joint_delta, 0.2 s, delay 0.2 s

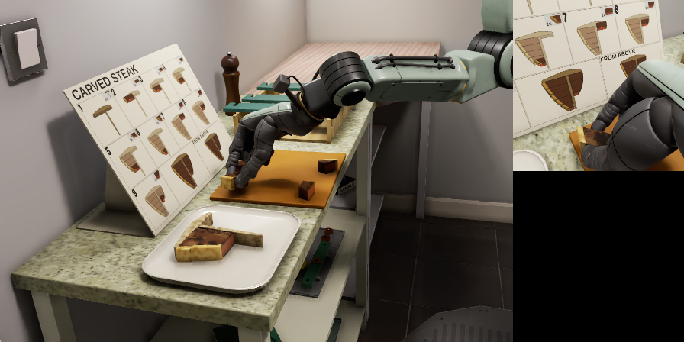R joints -46 -2 101 -40 -68 105, 530 291 45, 40 42 -81, 74 -67 1, 6, tips 20 37 148, 21 73 149, 8 52 87, -13 48 77. Torso joints 697. Camera 156 1116 437, 35 -85 -39, -93 -35 -7

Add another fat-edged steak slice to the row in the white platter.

R446471550456574475494t501506498i501495499m500500494r500501495
